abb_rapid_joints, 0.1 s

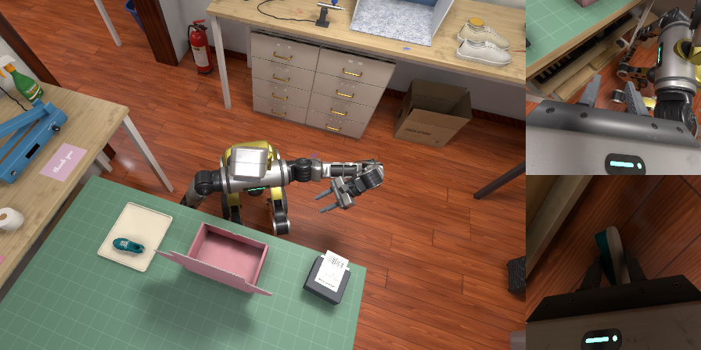R joints 15 38 -103 49 1 -30 -17, 170 -432 49, 16 -34 -93, -91 -42 0, 39. L joints 113 77 -58 109 -31 94 -24, 273 226 894, 6 -76 -65, -100 -8 0, 44. Torso joints 13. Base. Camera 665 -54 1917, -47 7 -88, 15 99 0
T_ROB_R: MoveAbsJ [14.8,38.4,-102.8,49.2,1.1,-30.3,-17.3], vmax, fine, tool0;
T_ROB_R: g_MoveTo 39.4;
T_ROB_L: MoveAbsJ [113.3,77.3,-58.1,108.9,-30.9,94.3,-24.4], vmax, fine, tool0;
T_ROB_L: g_MoveTo 43.7;
Set_torso [12.6];
Set_base [0.0,0.0,0.0];

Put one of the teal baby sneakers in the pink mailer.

T_ROB_R: MoveAbsJ [17.9,46.0,-104.8,65.0,1.5,-37.9,-17.4], vmax, fine, tool0;
T_ROB_R: g_MoveTo 30.1;
Set_base [-0.1,0.0,0.0];
